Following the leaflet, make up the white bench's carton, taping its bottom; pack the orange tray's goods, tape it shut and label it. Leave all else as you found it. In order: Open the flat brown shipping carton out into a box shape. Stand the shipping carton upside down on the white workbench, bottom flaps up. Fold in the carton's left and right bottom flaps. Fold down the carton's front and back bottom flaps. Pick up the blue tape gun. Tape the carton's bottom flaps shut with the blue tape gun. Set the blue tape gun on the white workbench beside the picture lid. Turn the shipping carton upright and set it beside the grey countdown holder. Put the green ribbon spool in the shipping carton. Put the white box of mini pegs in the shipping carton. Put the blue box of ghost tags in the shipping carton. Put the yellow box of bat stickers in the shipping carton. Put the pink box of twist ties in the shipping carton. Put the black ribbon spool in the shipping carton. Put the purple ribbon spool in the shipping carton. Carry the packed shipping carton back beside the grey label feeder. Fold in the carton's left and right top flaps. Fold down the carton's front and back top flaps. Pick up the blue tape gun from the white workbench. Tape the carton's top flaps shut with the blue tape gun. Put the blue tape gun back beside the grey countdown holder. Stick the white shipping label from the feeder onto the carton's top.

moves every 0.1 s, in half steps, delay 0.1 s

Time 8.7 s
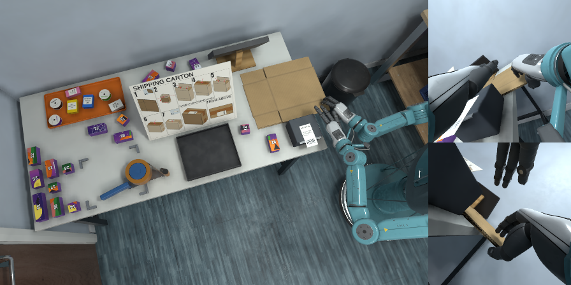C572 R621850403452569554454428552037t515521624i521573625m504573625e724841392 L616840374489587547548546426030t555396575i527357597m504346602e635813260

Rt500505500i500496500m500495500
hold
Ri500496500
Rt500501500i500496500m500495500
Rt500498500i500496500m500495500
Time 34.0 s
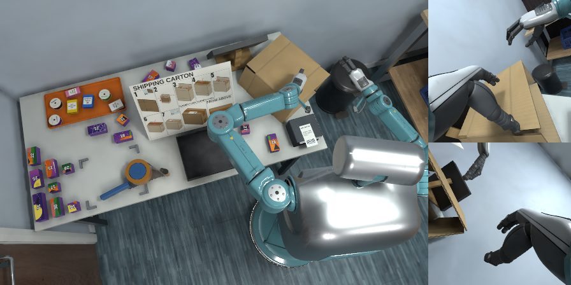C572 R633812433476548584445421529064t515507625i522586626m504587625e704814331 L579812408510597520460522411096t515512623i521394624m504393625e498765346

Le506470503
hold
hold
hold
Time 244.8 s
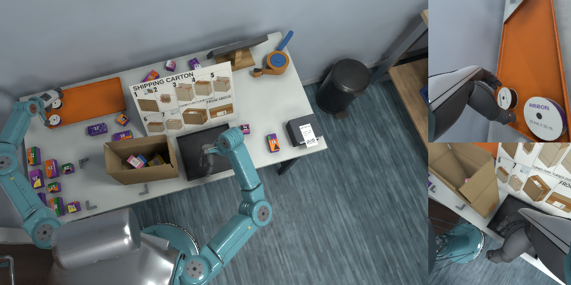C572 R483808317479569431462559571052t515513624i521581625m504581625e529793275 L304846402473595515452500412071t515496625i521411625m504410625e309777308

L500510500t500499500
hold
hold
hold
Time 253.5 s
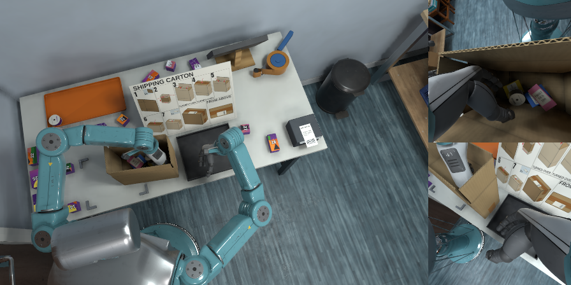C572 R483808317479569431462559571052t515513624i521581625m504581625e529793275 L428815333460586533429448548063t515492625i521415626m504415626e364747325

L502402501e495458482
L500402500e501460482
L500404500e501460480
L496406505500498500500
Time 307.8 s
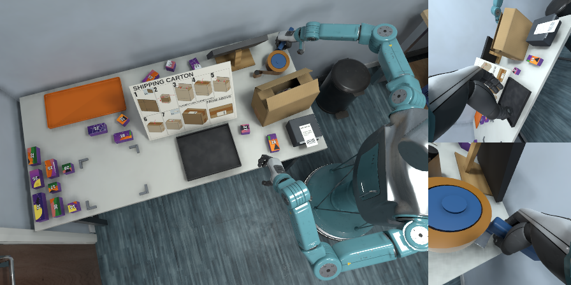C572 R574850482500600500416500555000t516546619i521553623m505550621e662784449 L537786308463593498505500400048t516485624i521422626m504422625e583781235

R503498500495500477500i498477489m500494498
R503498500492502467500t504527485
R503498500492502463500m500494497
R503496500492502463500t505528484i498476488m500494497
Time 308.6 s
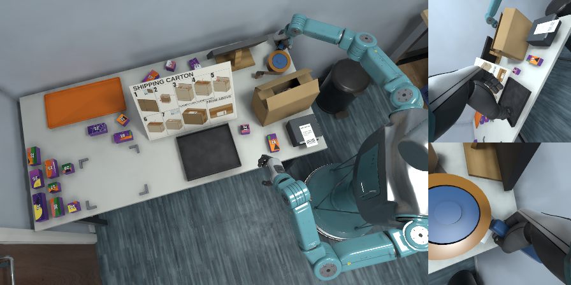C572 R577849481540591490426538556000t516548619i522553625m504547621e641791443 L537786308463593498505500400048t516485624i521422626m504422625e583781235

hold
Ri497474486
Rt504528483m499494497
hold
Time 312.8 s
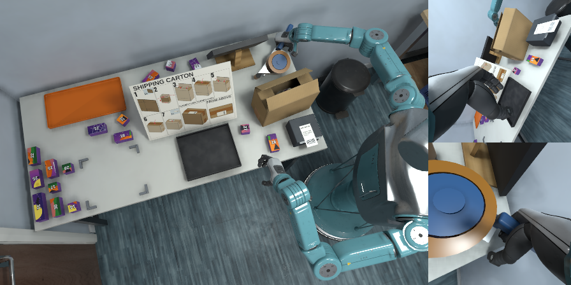C572 R575849482522597508419514557006t512513623i519532578m505536576e655789447 L537786308463593498505500400048t516485624i521422626m504422625e583781235

Rt503525500i500499504m500498501
Rt505531497i500503495m500500489
Rt506536490
Rt506536482i500502494
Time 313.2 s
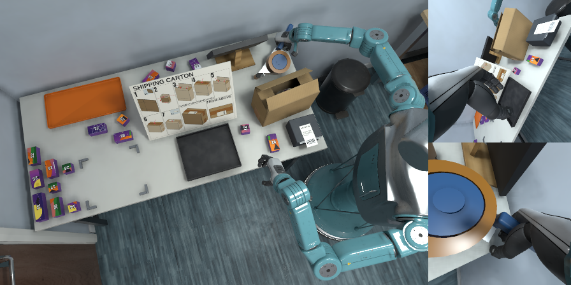C572 R576849482522597508419514557000t514531624i519533578m505535575e655789447 L537786308463593498505500400048t516485624i521422626m504422625e583781235

Rt504534476m500499496
Rt505530472
Rt505526471
Rt503525474m500498498
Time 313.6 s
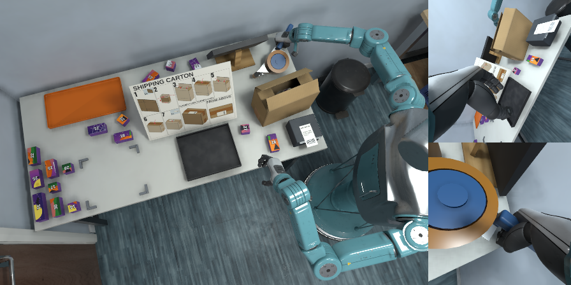C572 R576849482522597508419513557000t517559609i520537573m505536569e655788447 L537786308463593498505500400048t516485624i521422626m504422625e583781235

Rt503523478
hold
hold
R500490500
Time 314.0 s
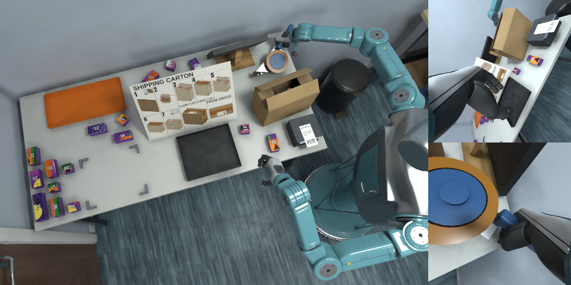C572 R576849482522597508419513557000t515562604i520538573m505537568e655788448 L537786308463593498505500400048t516485624i521422626m504422625e583781235

R503478500
R513462499
R527452500
R545450502
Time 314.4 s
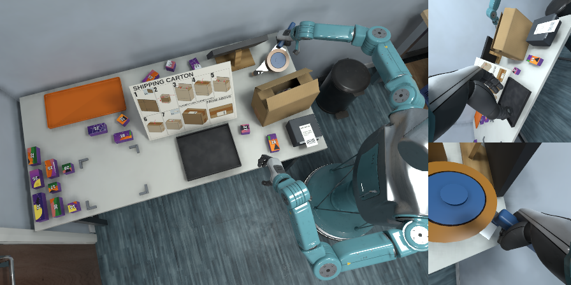C572 R577844482522597509419513557000t515562604i521538573m505537568e656787448 L537786308463593498505500400048t516485624i521422626m504422625e583781235

R553456501
R536470501
hold
R500498500
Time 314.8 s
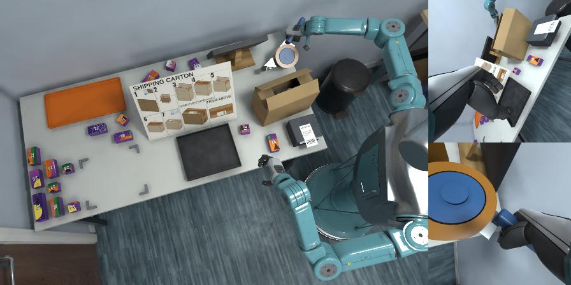C572 R586837483522597509419513557000t515562604i521539573m505536568e666777450 L537786308463593498505500400048t516485624i521422626m504422625e583781235

Rt505522479
R500496500496500502500 B500501499
B502504494
B506511485
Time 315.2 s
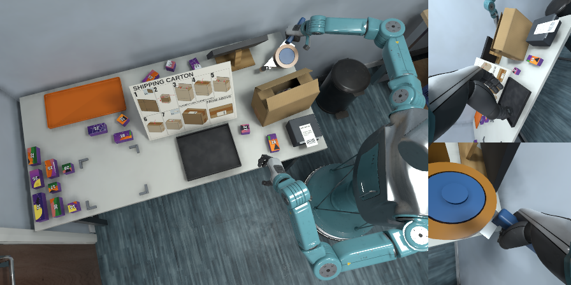C572 R586837483522597509419514557000t515563603i521539573m505536568e666777450 L537786309463593498504500400048t516485624i521422626m504422625e583781235

Rt505522479 B511519473
B515527463
R499498497 B519533453
B523539445
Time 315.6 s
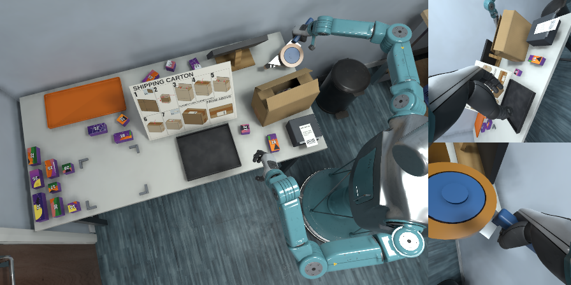C572 R596837482523597506425513564000t515563603i521539573m505536568e671777444 L531786313463593502495500400048t516485624i521422626m504422625e572781236

B526544437
B529548432
R499496497497500501500 B531550427
B532552424
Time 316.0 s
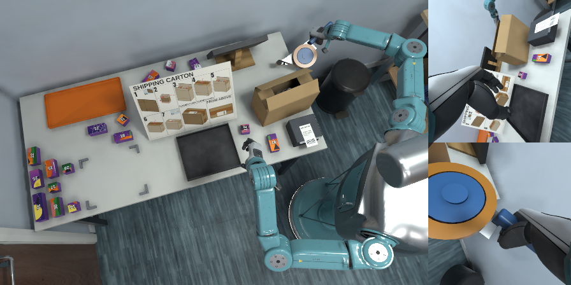C572 R617837478524597502439513578000t515563603i521539573m505536568e682777427 L519786326464593509476500403048t516485624i521422626m504422625e545781241

B533553423
B533553424
R500498500498500502500 B532551426
R500498502 B530549430
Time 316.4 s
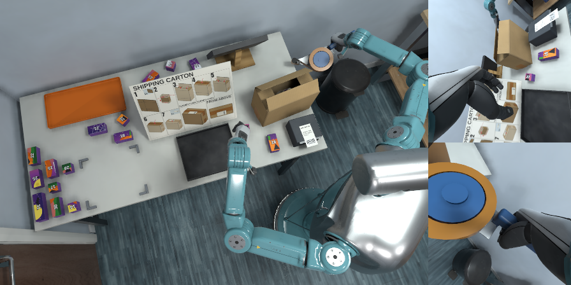C572 R639837468523597496459514590000t515563603i521539573m505536568e691777403 L509786343467593517453500412048t516485624i521422626m504422625e514781255

B527545435
B524540442
B521535450
B517529459
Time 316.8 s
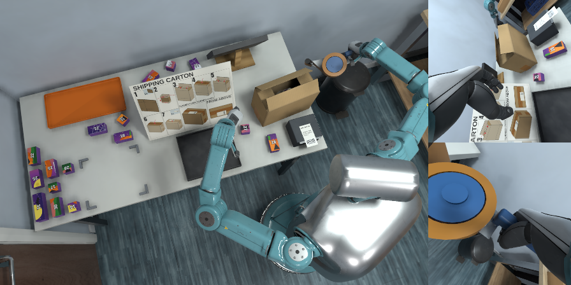C572 R656837457522597491477514596000t515563603i521539573m505536568e694777382 L504786359471593523437500422048t516485624i521422626m504422625e491781272

B512522468
B508515479
B504507490
hold
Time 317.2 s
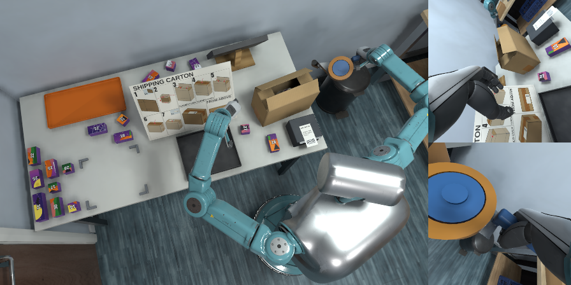C572 R663837451521597489486514598000t515563603i521539573m505536568e694777371 L502786366473593526431500428048t516485624i521422626m504422625e480781283

hold
hold
hold
hold
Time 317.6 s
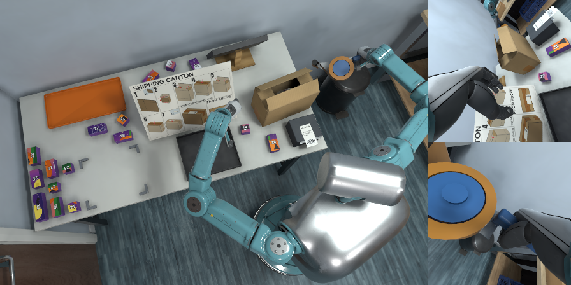C572 R663837451521597489486514598000t515563603i521539573m505536568e694777370 L503786367473593526431500428048t516485624i521422626m504422625e480781283

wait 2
R500490500 L500494498
R500478500e502488498 L502480498e508486500
R500462498e501478496 L502462498e514472499
R502448498501500504500e501472494 L504450497502500502500e516460501
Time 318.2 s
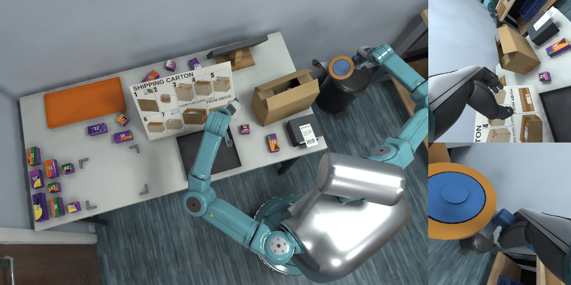C572 R663835451521597489486514598000t515563603i521539573m505536568e694777370 L502784367473593525431500428048t516485624i521422626m504422625e481780284

R500444498e499474496 L502448498e516456501
R500446500e497472496 L498450500e516454499
R498452500e495472497 L500452500e514454499
R500456500e496474499 L500458498e514458497
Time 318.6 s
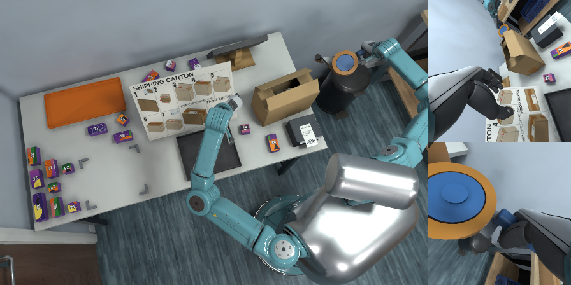C572 R663824451521597490486514598000t515563603i521539573m505536568e694771369 L503773366473592526431500428048t516485624i521422626m504422625e484770284

R500456498e496474499 L500460500e514458497
R498456500e493472497 L498460500e514458497
R500456500e492472500 L500458500e514456499
R498456500e492472500 L498460500e514458499
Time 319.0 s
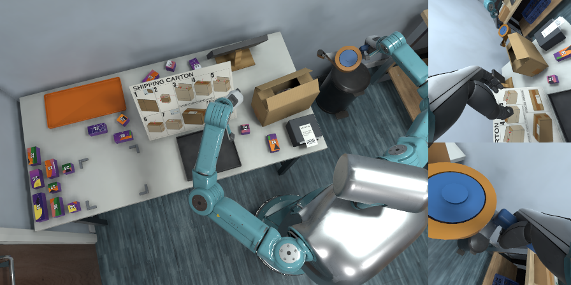C572 R663815451521597490486514598000t515563603i521539573m505536568e692765369 L503764366473593526431500428048t516485624i521422626m504422625e487761283

R500466500e491474498 L498468500500500498500e514464497
R498480500498500500500e492488500 L498484500e510478500
Re494500499 Le504494501
hold
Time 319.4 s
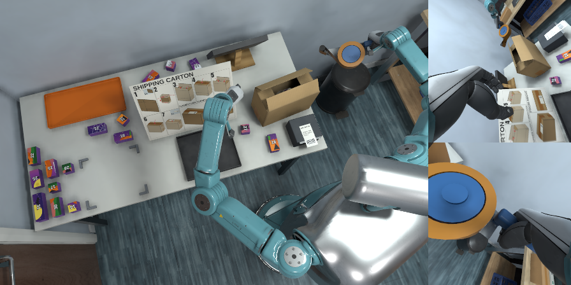C572 R663808451521597489486514598000t515563603i521539573m505536568e691761368 L503757366473593526430500428048t516485624i521422626m504422625e490754283

hold
hold
hold
E506502
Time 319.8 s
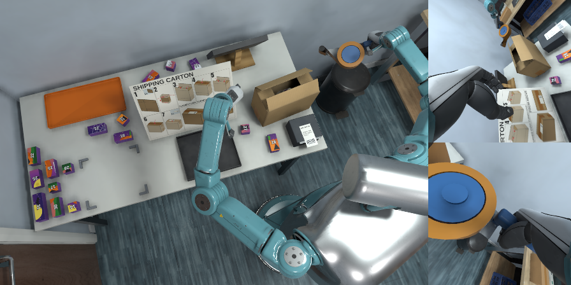C572 R663809451522597489486514598000t515563603i521539573m505536568e690761368 L502757367473593526431500428048t516485624i521422626m504422625e490754283

E527508
E553516
E569520
L500500500 E562518
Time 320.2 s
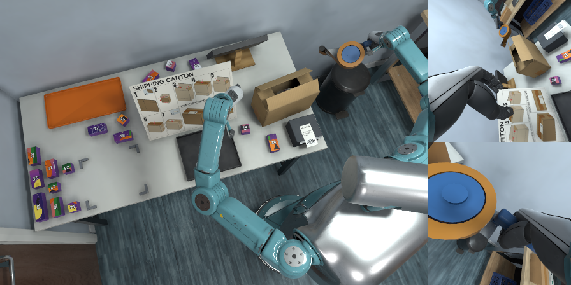C572 R663809451522597489486514598000t515563603i521539573m505536568e690761368 L502757367473593526431500428048t516485624i521422626m504422625e490754283

hold
hold
hold
hold
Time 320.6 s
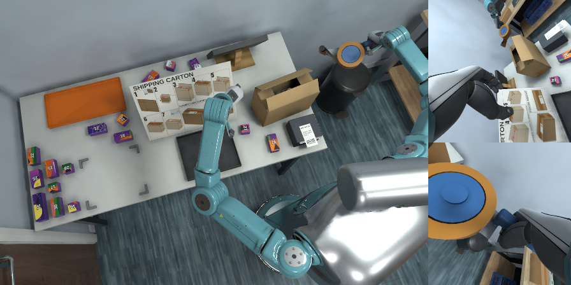C572 R663809451522597489486514598000t515563603i521539573m505536568e690761368 L502757367473593526431500428048t516485624i521422626m504422625e490754283

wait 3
Lt502499500i500498500
Lt523486499i501486499m500491502
Lt547465489i503462492m500472502
Lt551444472i504449482m500449494
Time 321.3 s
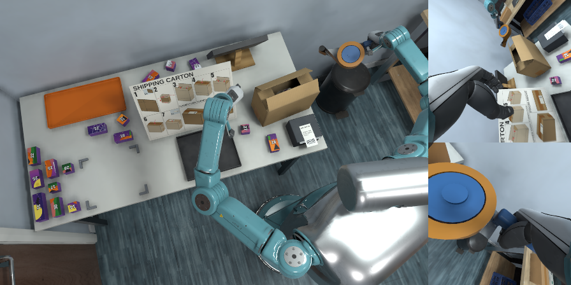C572 R663809451522597489486514598000t515563603i521539573m505536568e690761368 L503757367473593526431500428049t521483625i521419626m504420626e490754283

Lt529432457i504454477m500438478
Lt496438457i503470479m500454476
Lt483461473i502485487
Lt486484490i501493493m500491491
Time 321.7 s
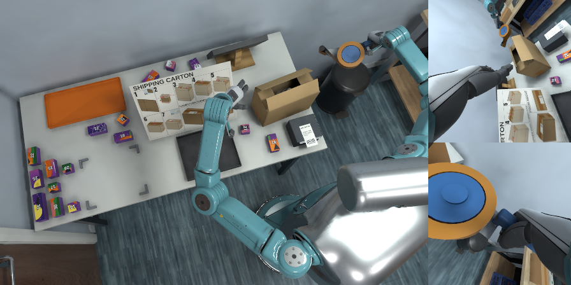C572 R663809451522597489486514598000t515563603i521539573m505536568e690761368 L503757367473593526431500428038t572413585i526364604m504356611e490754283

Lt492496499
R501494494506498503500 L512502501500496498500i500499499
R502482484518490502500 L541512507501486494500i500500499
R503472474528482501500 L569522512503476492500i500500499
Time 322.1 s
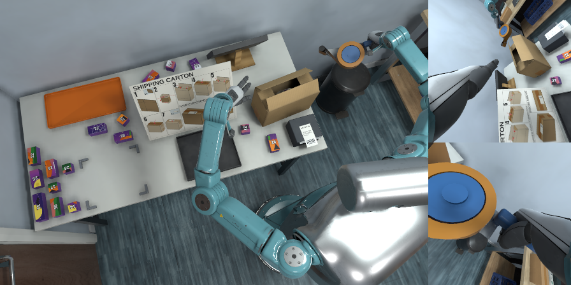C572 R663808451522597491485513598000t515563603i521539573m505536568e691761368 L503757367474593526431501427029t556396575i526358599m504347602e490754283

R499470472532480504500 L581526513503472490500i500499499
R495474473532478504500 L581526513505472491500
R493478477532478504500 L579530515505474489500i500499499
R494482481530478505500 L577530517505474489500i500499499
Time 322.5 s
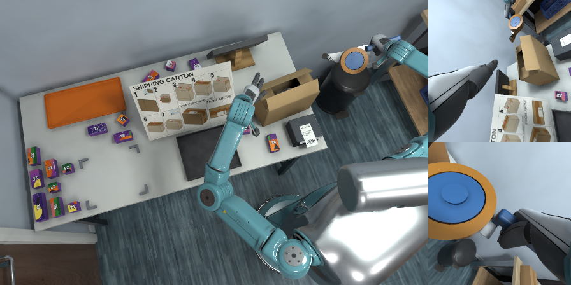C572 R663803446522596516472490595000t515563603i521539573m505536568e703739360 L519763370475594523447506416030t555396574i527356597m504347602e494760286

R496484483529478507500 L579532517507474489500i500499498
R495488487529480507500 L579534517507474489500i500498498
R493490489531480508500 L577538517507474489500i500498497
R491492495531480508500 L572540518509474491500i500498498
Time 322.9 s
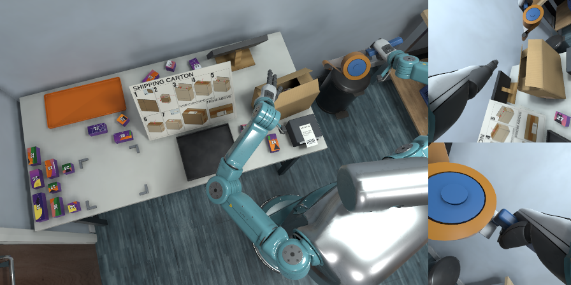C572 R662800444515590541457469585000t515563603i521539573m505536568e705729355 L536770374478595523465514407029t555396574i526357598m504347602e502766291

R488496499531480508500 L570542518511474489500
R488502503531480508500 L570546520513476489500i500501501
R487504507533480508500 L566550522513476489500e545530511
R485508510533480510500 L562554521514478487500e531516510
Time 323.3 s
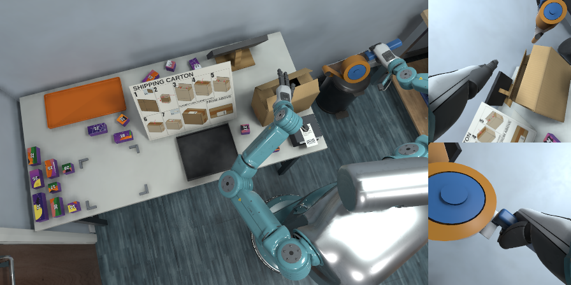C572 R659799444504578563448448568000t515563603i521539573m505536568e709734351 L551779378481595526485524404030t555396574i527355596m504347602e513774296

R483510512533482510500 L556558521516478488500e521508508
R480514514531482512500 L550564522518480486500e519508506
R480518518531482512500 L544566523520482486500e518510504
R479524522533484512500 L536572522520484484500e516512500
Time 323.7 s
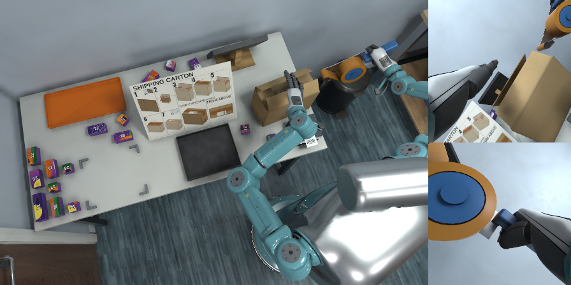C572 R655801448491560580443431545000t515563603i521539573m505536568e706742355 L563791383484593534503535406030t555396574i526356597m504347602e518776298

R477530526533484514500 L526578521522486484500e515518496
R477528522527488511500 L516568518520490486500e515524492
R487516511513494508500 L509538509
L504510500502500496500
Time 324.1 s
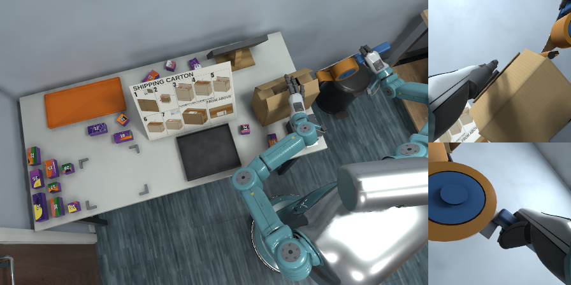C572 R650807453477538589445419521000t515563603i521539573m505536568e698755363 L570806388489588546517547414030t555396574i526356597m504347602e522780297

hold
hold
R500498500498500500500
hold
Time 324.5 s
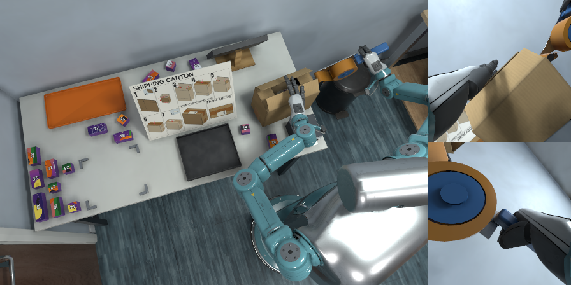C572 R650807453476536590446418519000t515563603i521539573m505536568e697757364 L570808389491588547517548414030t555396574i526356597m504347602e523781297

R498498498 L500510500
R496498496496498500500 L498522500
R494500495 L500532500
R494500495496498502500 L500536498
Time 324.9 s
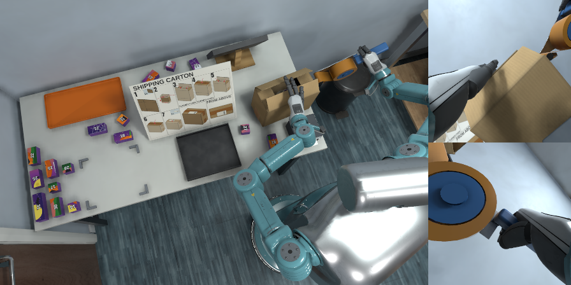C572 R649808453476537590445419519000t515563603i521539573m505536568e697757364 L570810389491588547517548414030t555396574i526356597m504347602e523782296

R494500495496498502500 L500538498
R494500497496498500500 L500536500
R494500497496498500500 L498538500m501502502
R494500497496498500500 L498540498i500503503m501503504
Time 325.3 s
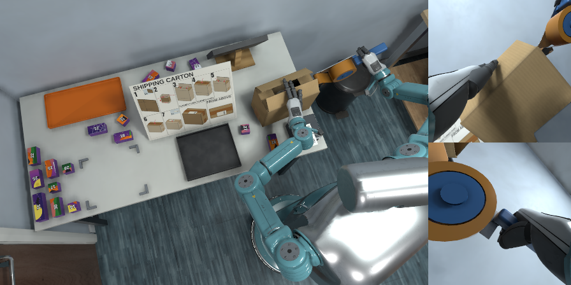C572 R648808452475538589444419519000t515563603i521539573m505536568e697756364 L570816389491587548517549415032t555396574i527354594m504344599e524785295

R494500497496498500500 L498542498m501504505e504508498
R494500497496498500500 L496540500i501504505m501504505
R494502499 L496536504m501506507
R494502499496498500500 L496534502i501505507m501506508
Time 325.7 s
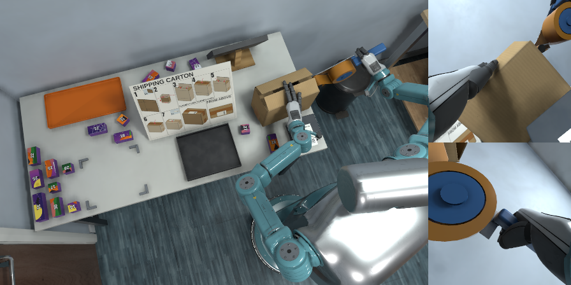C572 R647808451474540588443420519000t515563603i521539573m505536568e698756363 L571821388490586551517552416035t555396574i527352590m504341595e525788294

R494502499 L496530502i500506509m500507510
R494500497496498500500 L496532502t500500501i500507509m500508510
Lt500500501i500509511m500509511
R498500502498498502500 Lt501501502i499510511m500512514
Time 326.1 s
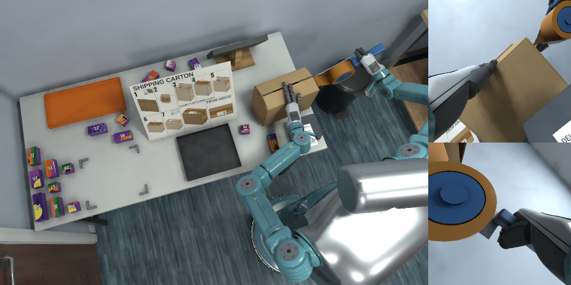C572 R646808450474541587441421519000t515563603i521539573m505536568e698756363 L571824388491585552517553417033t554395573i527353592m504341595e526789293

Li499509510m501511512
R500502502 Lt502502502m501511512
Lt502502502i499508508
hold
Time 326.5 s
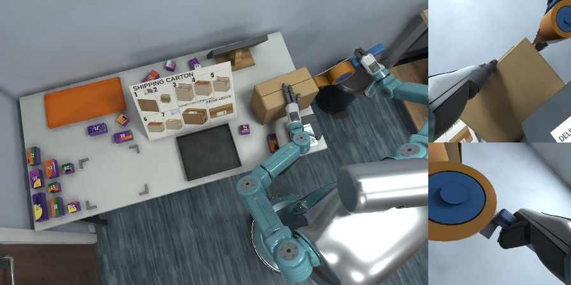C572 R645808451473541587441421519000t515563603i521539573m505536568e698756363 L571824389491585552517552417028t554395573i527357597m504347602e526789293

Lt502502503m500508508
Lm500507507
R496500502 Li499505505
R480498498498502502500 Lt503503502m500506506
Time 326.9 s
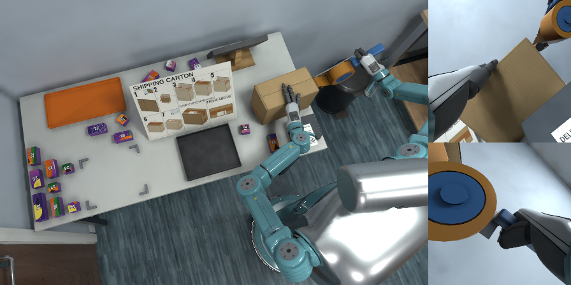C572 R645809450473541587441421519000t515563603i521539573m505536568e698756363 L571824389491585551517552416027t555396574i527358599m505348604e526789293

R462498494 Lt502502502
R466496494 Li499504504m500505505
R482496496
R486496496 L496520500m500504504
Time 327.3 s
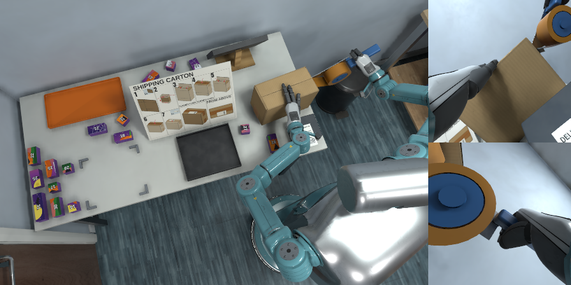C572 R641808450474541587441421519000t515563603i521539573m505536568e697756364 L571824389491585551517552416027t555396574i527358599m505348604e526789293

R484496496 Lt503503502i499503504
Lm500504504
R490498497496502504500 Li500503504m501504504
Lt504503503i500503503
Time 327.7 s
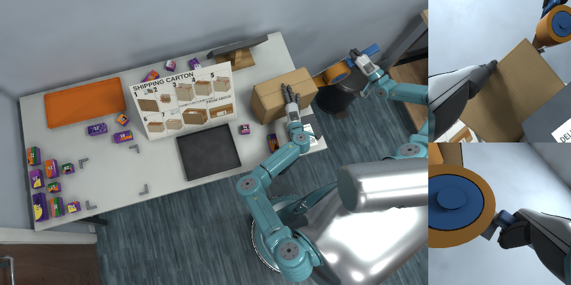C572 R640808449474541587441422519000t514563603i521539573m505536568e698756364 L571824389491586551518552416028t554395574i526357598m504348603e526789293

Lt506504503m501503504
Lm501503503
R490490497 Lt503503503
R490476497 Lm501503503
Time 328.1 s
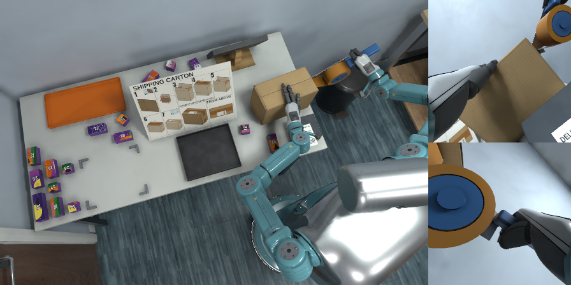C572 R640807449474541587440422519000t514563603i521539573m505536568e698755364 L570824389491586551518552416029t554396574i527357597m504347603e526789293

R492468499 Lt502503503
R494468499
R492470499
R492466499 Lt504503504
